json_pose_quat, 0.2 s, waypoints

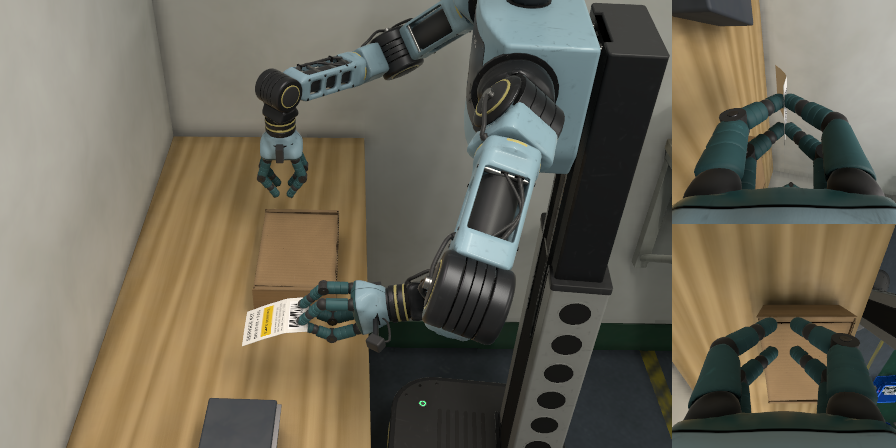R 468 -96 134, 0 0 -100, -99 -10 0, 12, tips 19 -14 131, 19 14 131, -19 14 131, -19 -15 131. L 360 290 166, 97 8 -21, 21 2 98, 0, tips 19 6 130, 19 -5 130, -19 -4 131, -19 7 131. Base. Camera 207 1138 1045, 10 -77 -63, -99 -12 0
{"right": {"position": [0.468, -0.096, 0.134], "rotation": [0.000, 0.743, -0.670, 0.002], "gripper": 0.012, "thumb": [0.019, -0.014, 0.131], "index": [0.019, 0.014, 0.131], "middle": [-0.019, 0.014, 0.131], "ring": [-0.019, -0.015, 0.131]}, "left": {"position": [0.360, 0.290, 0.166], "rotation": [0.425, 0.526, 0.572, 0.464], "gripper": 0.000, "thumb": [0.019, 0.006, 0.130], "index": [0.019, -0.005, 0.130], "middle": [-0.019, -0.004, 0.131], "ring": [-0.019, 0.007, 0.131]}, "base": [0.000, 0.000, 0.000]}

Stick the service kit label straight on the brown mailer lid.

{"right": {"gripper": 0.013, "index": [0.019, 0.014, 0.132], "middle": [-0.019, 0.015, 0.131], "ring": [-0.019, -0.014, 0.132]}, "left": {"position": [0.366, 0.216, 0.170], "thumb": [0.019, -0.005, 0.125], "index": [0.019, 0.010, 0.122], "middle": [-0.019, 0.015, 0.120], "ring": [-0.019, -0.009, 0.122]}}
